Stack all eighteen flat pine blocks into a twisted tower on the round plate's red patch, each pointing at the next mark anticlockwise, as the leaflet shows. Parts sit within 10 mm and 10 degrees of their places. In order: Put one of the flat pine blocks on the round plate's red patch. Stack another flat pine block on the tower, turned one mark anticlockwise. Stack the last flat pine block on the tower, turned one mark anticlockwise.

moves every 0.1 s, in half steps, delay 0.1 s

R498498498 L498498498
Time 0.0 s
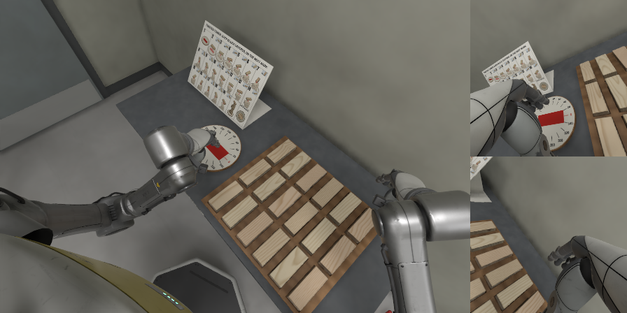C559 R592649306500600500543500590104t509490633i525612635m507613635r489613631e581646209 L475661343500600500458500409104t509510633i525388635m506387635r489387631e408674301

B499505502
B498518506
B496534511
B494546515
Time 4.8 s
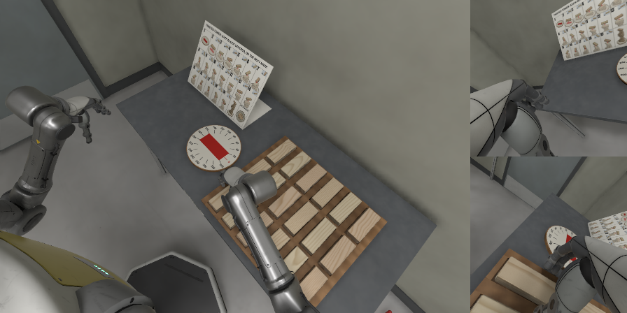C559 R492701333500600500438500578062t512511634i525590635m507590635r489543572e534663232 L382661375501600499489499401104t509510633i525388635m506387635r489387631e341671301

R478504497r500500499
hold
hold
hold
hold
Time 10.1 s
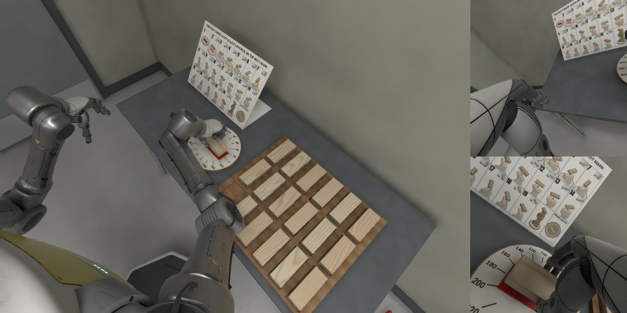C559 R475705390500600499577501564045t514520634i525581635m507581636r489547560e488658291 L382661374501600499489499401104t509510633i525388635m506387635r489387631e341671301

R502522498t500513498i500494499m500493498
R502514498t500504500i500498500m500498500
R500506498t500499500i500501500m500501500
R500500498
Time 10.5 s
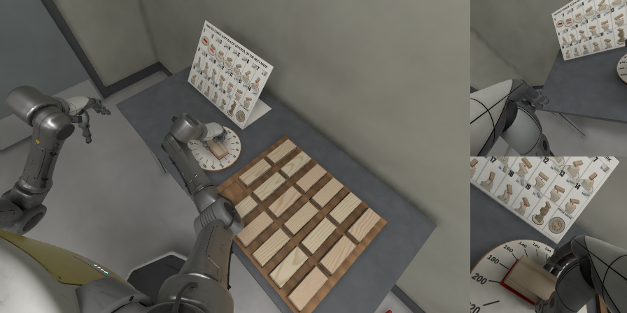C559 R475709391500600499577501564047t513518634i526581635m507581636r489547560e487658291 L382661374501600499489499401104t509510633i525388635m506387635r489387631e341671301

Ri500501500m500501500
Rt500500499i500501500m500501500
Rt500498500i500503500m500503500
Rt499494500i500506500m500507500r500498503
Rt499494500i500507500r500497507
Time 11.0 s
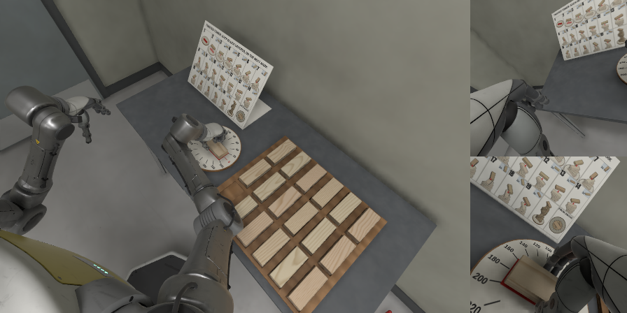C559 R475709391499600500577501564052t513516634i526584635m507585636r489547560e487658291 L382661374501600499489499401104t509510633i525388635m506387635r489387631e341671301

Rr500497507
Rt500499500i500502500r500499506
R502488498r500500504
R502466498r500500503
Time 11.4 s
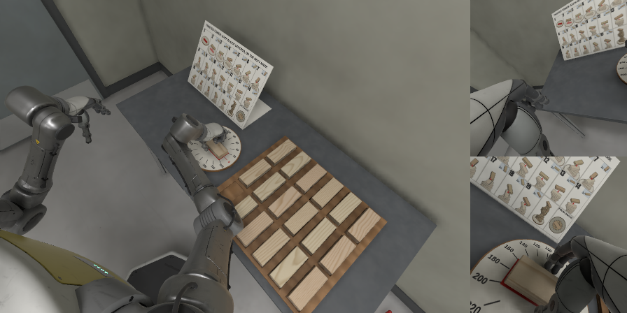C559 R475709391499600499577501564062t512511634i526590635m507590636r489544569e487658291 L382661374501600499489499401104t509510633i525388635m506387635r489387631e341671301

R505450488502492500500
R512444473500480500500r500500501e545510479
R521452457500470500500e566516464
R527466444500464500500e589512456
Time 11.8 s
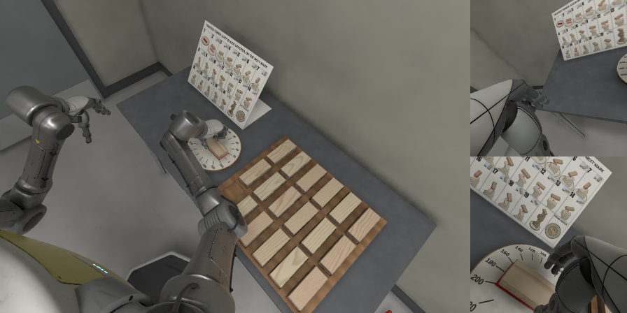C559 R476699387500600500570500571062t512512634i526590635m507590636r489544571e496660287 L382661374501600499489499401104t509510633i525388635m506387635r489387631e341671301

R528482436500460500500e597508448
R526490432498458500500e580512439
R526494432498458500500e566514434
R526498432498460502500e568508434
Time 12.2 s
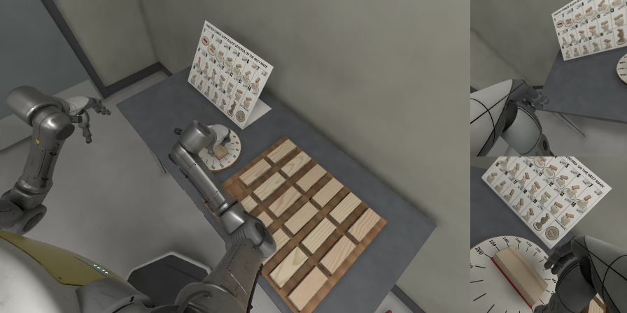C559 R481696375500600501547499588062t512512634i526590635m507590636r489544571e513663274 L382661374501600499489499401104t509510633i525388635m506387635r489387631e341671301

R526500432498460502500
R526502432498460502500
R526504432498460500500
R526504432500458500500
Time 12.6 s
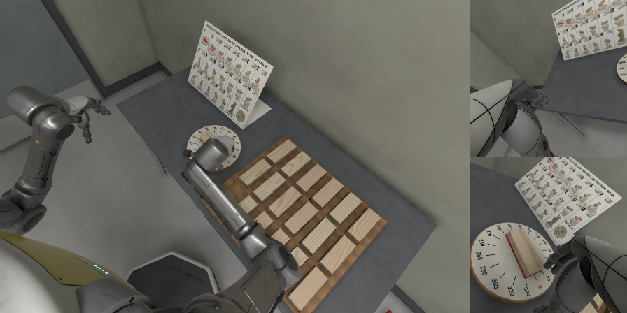C559 R486696361500600500520500598062t512512634i526590635m507590636r489544571e527662259 L382661374501600499489499401104t509510633i525388635m506387635r489387631e341671301

R526506432500458502500
R526506432498460502500
R526508432498460502500
R524508432498460502500
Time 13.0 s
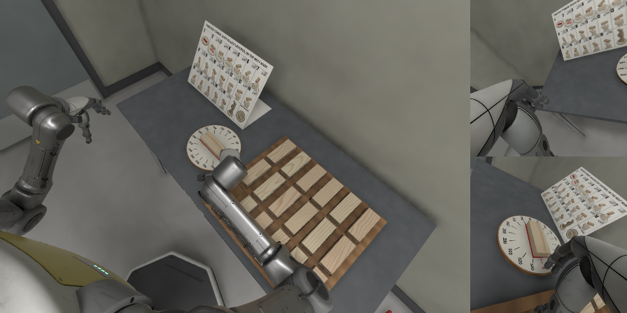C559 R492697347500600500491500600062t512512634i526590635m507590636r489544571e541656246 L382661374501600499489499401104t509510633i525388635m506387635r489387631e341671301

R526508434500460500500
R526510434500460500500
R526510432498460502500
R524510432498460502500
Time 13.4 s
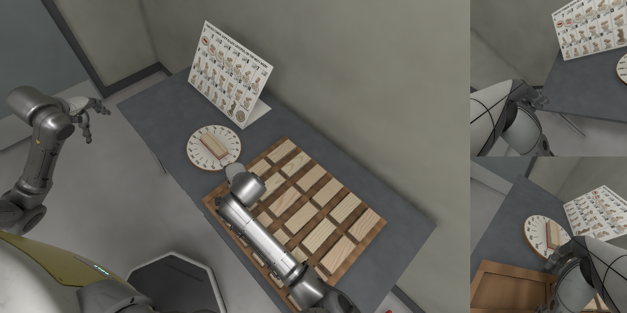C559 R497699334501600501463500593062t512512634i526590635m507590636r489544571e554645235 L382661374501600499489499401104t509510633i525388635m506387635r489387631e341671301

R524508436498462502500
R521508445498466502500
R519506453498472502500
R514506463498480500500
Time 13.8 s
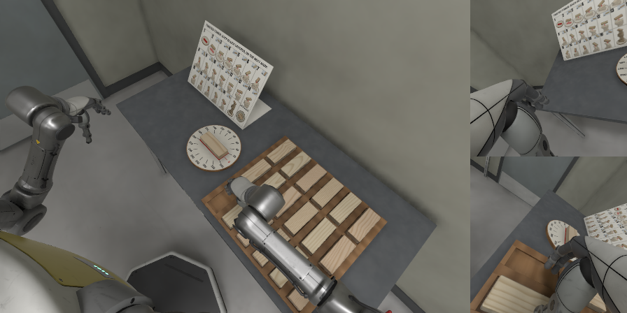C559 R501701322500600500440500580062t512512634i526590635m507590636r489544571e563632229 L382661374500600499489499401104t509510633i525388635m506387635r489387631e341671301

R508504475500488500500e518468497
R503502486e510482501
Re504492502
hold
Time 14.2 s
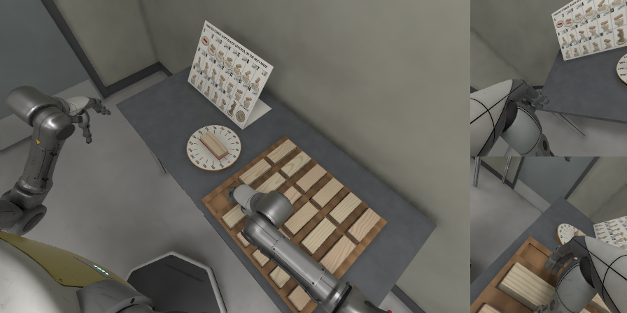C559 R503702317500600500434500575062t512512634i526590635m507590636r489544571e565628228 L382661374500600499489499401104t509510633i525388635m506387635r489387631e341671301

hold
R498514500
R498528500t500502500i500498500m500498500
R498536500t501505500i500495500m500494500
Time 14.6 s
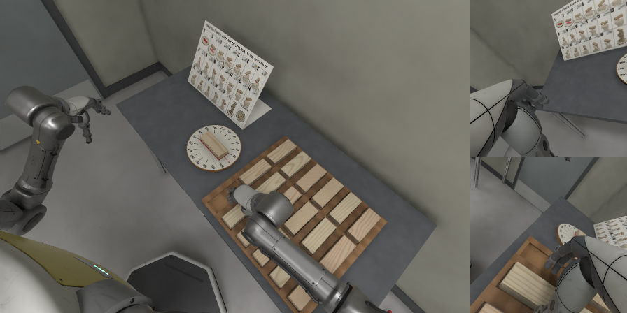C559 R503704318500600500434500575062t512512634i526590635m507590636r489544571e564630228 L382661374500600499489499401104t509510633i525388635m506387635r489387631e341671301

R498534500500500500500t501509500i500492500m500491500
R498526498t501505500i500495500m500494500
R500518498t501504500i500495500m500495500
Rt500504500m500497499
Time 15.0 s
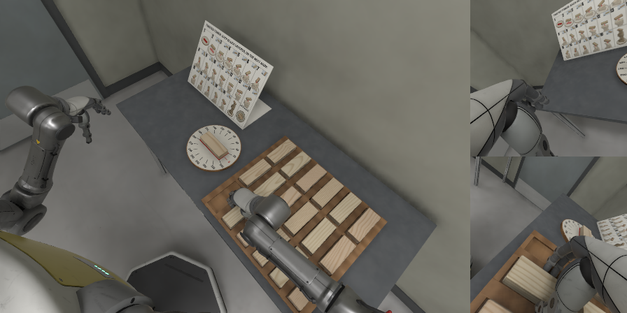C559 R503710318500600500434500575048t513518634i526583636m507583636r489544571e562633228 L382661374500600499489499401104t509510633i525388635m506387635r489387631e341671301

R498498498t501516497i499492498m500491497r500500498
R498480498t502528493i499487497m499486495r500500497
R498458502500502500500t502530492i499486497m499485495r500500497
R491440519500512500500t502530493i499485498m499484496r500500497
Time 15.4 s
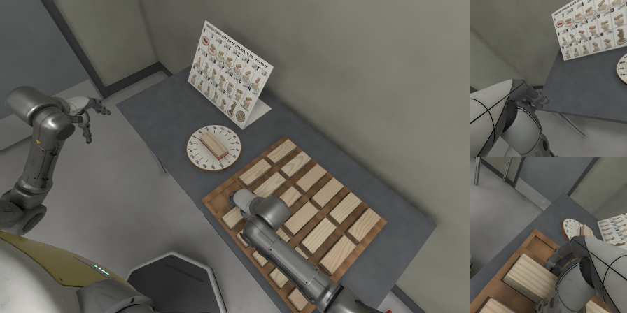C559 R503709318500600500435500576044t514520634i526581635m507581635r489544569e563632228 L382661374500600499489499401104t509510633i525388635m506387635r489387631e341671301

R482434537500526500500t502528493i499486498m500485496r500500497
R471446556500534500500t502526494i499487498m500486496r500500497
R468464568500536500500t501522495i499490498m500488497r500501497
R465478576500538500500t501519496i499491498m499490497r500501497
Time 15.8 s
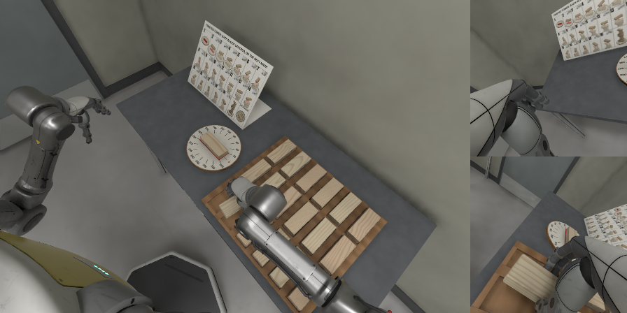C559 R499697327499600500450500586044t514520634i526580635m507580635r489544565e559639234 L382661374500600499490499401104t509510633i525388635m506387635r489387631e341671301

R465484578502540498500t501516497i499493499m499491498r500501497
R465488578502540498500t501515498m499492498r500501497
R465490578502538498500t501515498i499494499
R465494578502538498500t501515497r500501499
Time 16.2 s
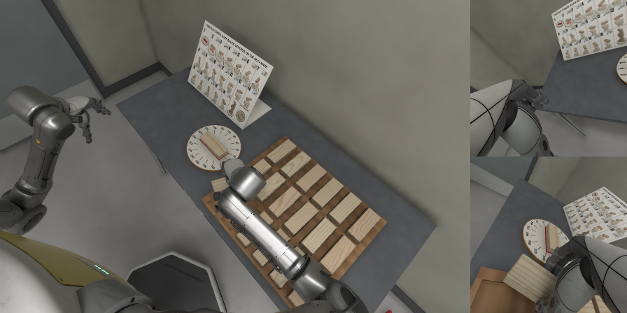C559 R492694343499600499476500597045t513519634i526581635m507581636r489545561e546652247 L382661374500600499489499401104t509510633i525388635m506387635r489387631e341671301

R465496580502538498500t501516497
R465500578502540498500t501516497i499493499
R465500578502540500500t501518497i499492499m500491498
R467502580502538500500t501519497i499491499
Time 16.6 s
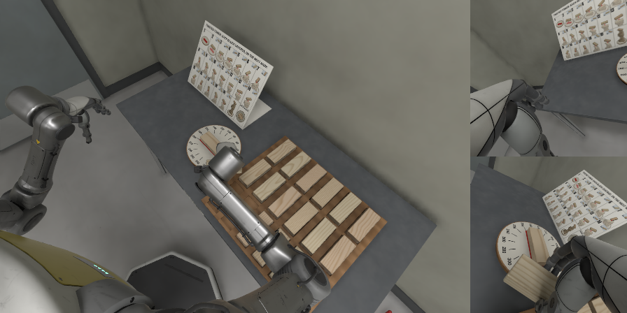C559 R485695360499600499504501600045t513519634i525581635m507581636r489546560e529660263 L382661374500600499489499401104t509510633i525388635m506387635r489387631e341671301

R469502580502538498500t501519496m500490497
R469502580502538498500t501518496e421498581
R469504578502538498500t501517497i499492499e421490579
R472504572502536498500t500516497m499491497e426486571
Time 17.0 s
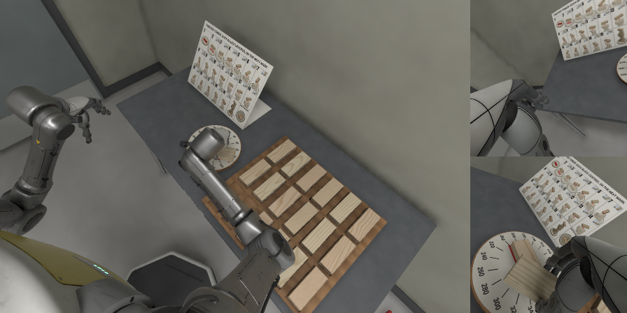C559 R479695377499600499531501595045t514520634i525581636m507581635r489546560e513660279 L382661374500600499490499401104t509510633i525388635m506387635r489387631e341671301

R478504561502530498500t500516497m499491498
R485502545502520498500t500516497
R490502531502512500500t500516497
R495500516502506500500t500516497
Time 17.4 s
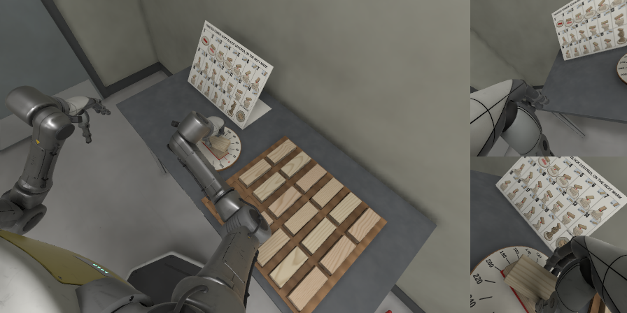C559 R475697389500600499548501588045t513519634i525581636m506581636r489546560e503657289 L382661375501600499489499401104t509510633i525388635m506387635r489387631e341671301

Rt500516497
Rt500516497
Rt500516497
R502500498t500516498m500492498
R502510498t500516498
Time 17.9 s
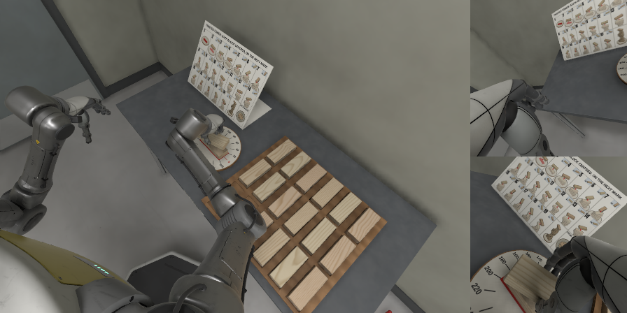C559 R475697390500600500550500587045t513519634i525581636m506581636r489546560e502657289 L382661374501600499489499401104t509510633i525388635m506387635r489387631e341671301

R502522498t500516498
R500526496t500515497i500493499
R500522496t500511498i500495499m500494499
R502514498t500504500i500498500m500498500
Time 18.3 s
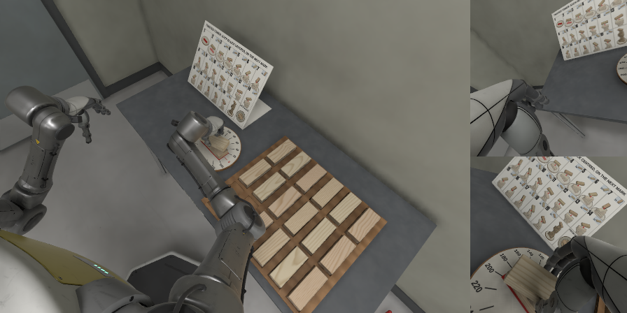C559 R475702390500600500550500587045t513519634i525581636m507581636r489546560e501658288 L382661374501600499489499401104t509510633i525388635m506387635r489387631e341671301

R502508498t500499500i499500500m500501500
Ri500501500
Ri500501500m500501500
Rt500499500i500501500m500501500
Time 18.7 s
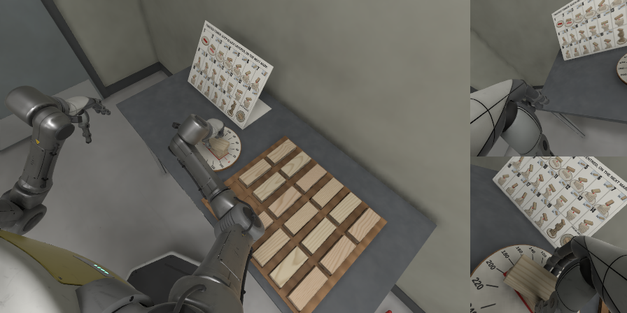C559 R475703390500600500550500587049t513517634i525583636m507583636r489546560e501658288 L382661374501600499489499401104t509510633i525388635m506387635r489387631e341671301

Rt500497500i500503500m500503500
Rt499494500i500506500m500506500r500499503
R500498498i500507500m500507500r500498506
Rr500497507
Rr500499506
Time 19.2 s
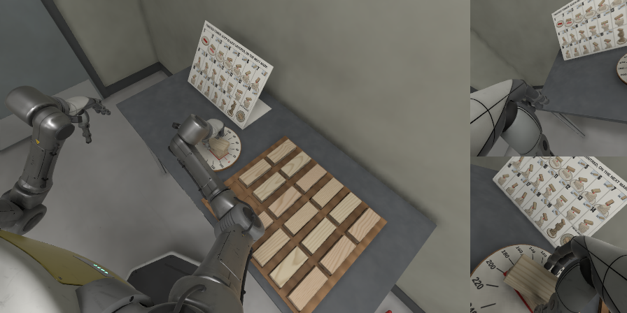C559 R475703390500600500550500587062t512512634i525590636m507590636r489544566e501658288 L382661374501600499489499401104t509510633i525388635m506387635r489387631e341671301

R502484498r500500505
R502466498r500500503
R511448481500494500500
R525440458500480500500e569492480
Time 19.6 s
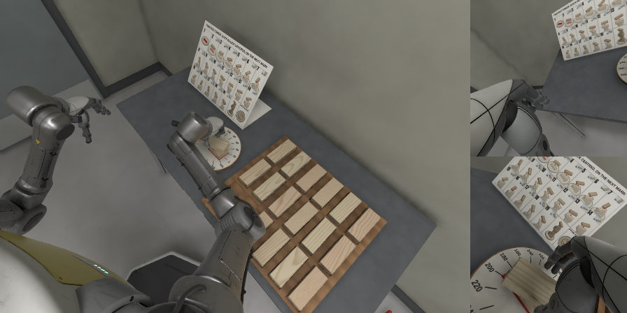C559 R475698389500600500548500587063t512511634i525590636m507590636r489543571e503658288 L382661375501600499489499401104t509510633i525388635m506387635r489387631e341671301

R540454431500470500500e597496454
R547476413498464500500
R546498401498462500500
R546506401498460500500
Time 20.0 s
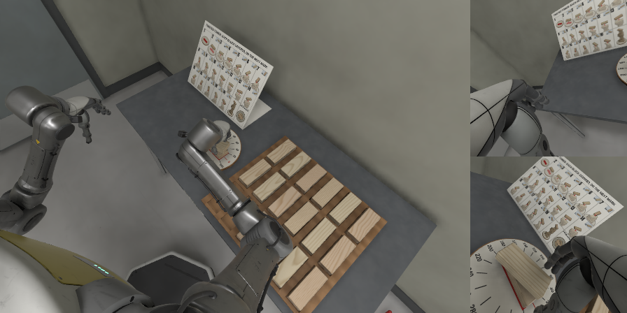C559 R484691373501600501526499596063t512511634i525590636m507590636r489543571e522658274 L382661374501600499489499401104t509510633i525388635m506387635r489387631e341671301

R546512401498460502500
R546514401498460502500e590480404
R546516399498460502500e588468404
R544516401498460502500
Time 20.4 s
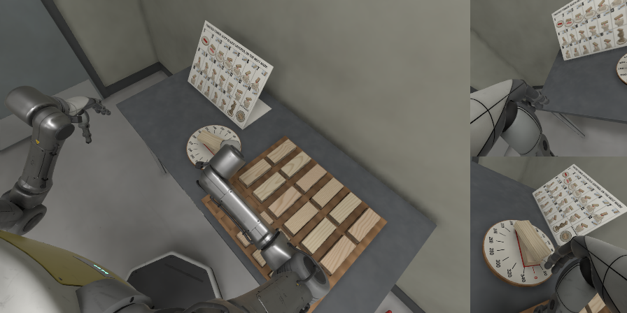C559 R493694353500600501498499600063t512511634i525590636m507590636r489543571e540655253 L382661374501600499489499401104t509510633i525388635m506387635r489387631e341672301

R544518401498462502500
R544518401498462500500
R544518401498462500500
R544516401498460502500
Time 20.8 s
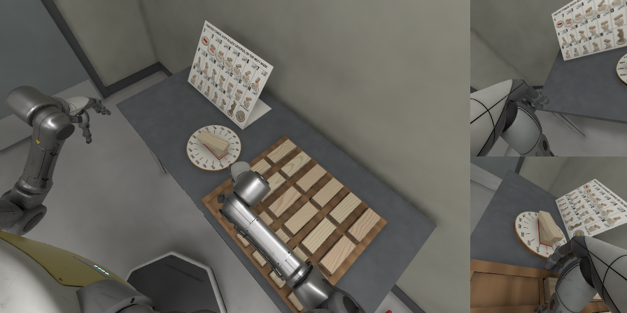C559 R502698333501600501471500596063t512511634i525590636m507590636r489543571e554645233 L382661374501600499489499401104t509510633i525388635m506387635r489387631e341671301

R546516401498460502500
R546514401498462502500
R542512405498464502500
R539508415498468502500
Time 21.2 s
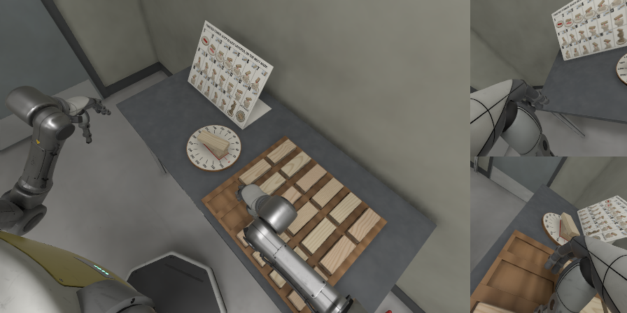C559 R511701313500600501446500584063t512511634i525590636m507590636r489543571e566626219 L382661374501600499489499401104t509510633i525388635m506387635r489387631e341671301

R530506434498474500500
R521504453498484500500
R512502471498492500500
R505500488
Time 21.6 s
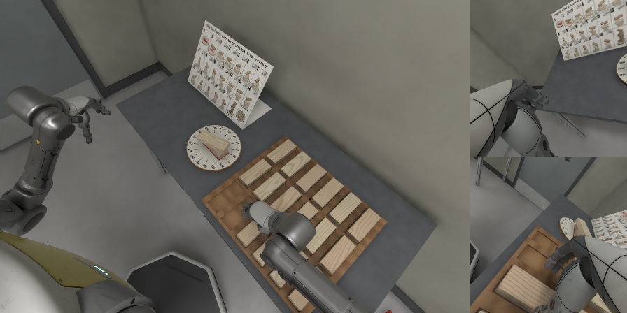C559 R516702303500600500435500576063t512511634i525590636m507590636r489543571e570614215 L382661374500600499489499401104t509510633i525388635m506387635r489387631e341671301

hold
hold
hold
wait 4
R496514500
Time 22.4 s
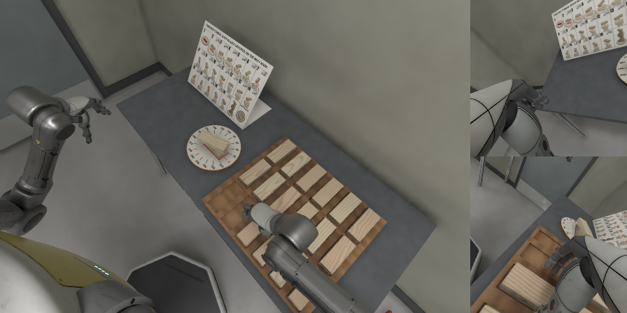C559 R516702303500600500435500576063t512511634i525590636m507590636r489543571e570614215 L382661374500600499489499401104t509510633i525388635m506387635r489387631e341671301

R496530500t500501500m500498500
R496536498t501505500i500496500m500494500
R498534498t501508500i500493500m500491500
R498528498t502510500i500490500m500494500
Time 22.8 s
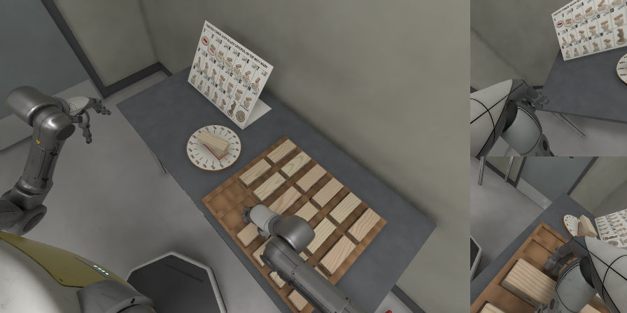C559 R515709303500600500435500576054t513516634i525586636m507585636r489543571e568619215 L382661374500600499489499401104t509510633i525388635m506387635r489387631e341671301

R498518498t501504500i500495500m500494500
Rt500499499m500498499
R498498498t500510498i500494499m500493498r500500499
R500480498t502523495i499489497m500489496r500500497
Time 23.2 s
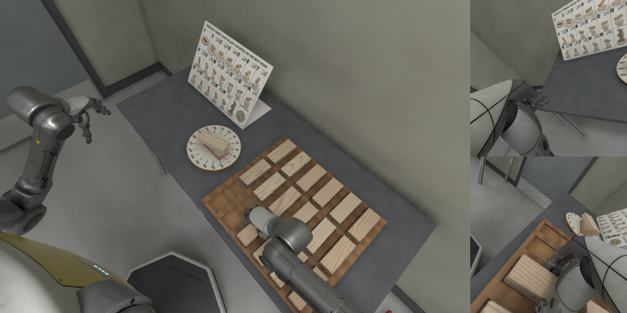C559 R515711303500600500435500576047t513518634i525581636m507581635r489543571e568621215 L382661374500600499489499401104t509510633i525388635m506387635r489387631e341671301

R496460504t503531492i499485496m499485495
R486448531500508500500t502529493i499486497m499486496r500500497
R474446562500518500500t502529493m499486496r500500497
R463452582500524500500t502527494r500500497
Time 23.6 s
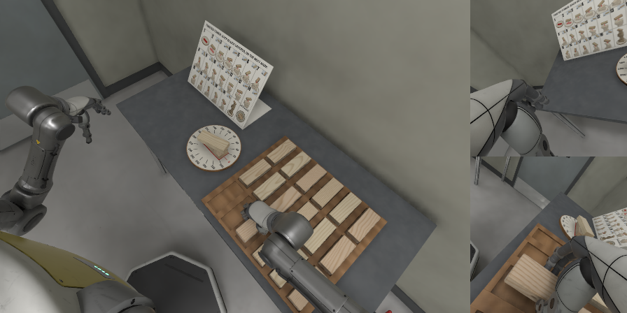C559 R513702309500600499440500580044t514520634i526580635m507580635r489543567e568621218 L382661374500600499489499401104t509510633i525388635m506387635r489387631e341671301

R455460589502526500500t502525495i499488498m500487497r500500497
R454466591502528500500t501523495i499489498m500489497r500501497
R452468591502528500500t501521496i499490498r500501497
R452472591500528498500t501519497i499491499m499490498
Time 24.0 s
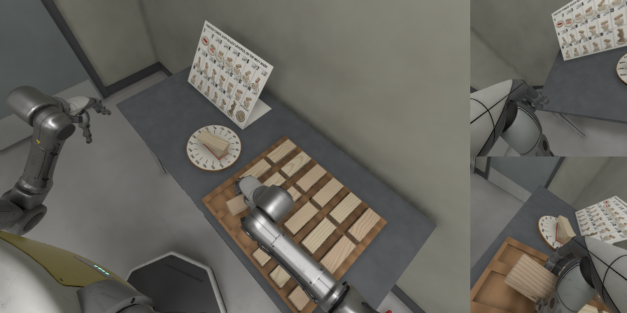C559 R504695328499600500456500590045t514520634i526580635m507580635r489544563e561635231 L382661374500600499489499401104t509510633i525388635m506387635r489387631e341671301

R452476591500528498500t501518497m499491498r500501498e452556591
R452478591502528498500t501517497i499492499
R452480591502528500500t501516497m500492498r500501499
R452482593502528500500t501515498i499493499r499502499
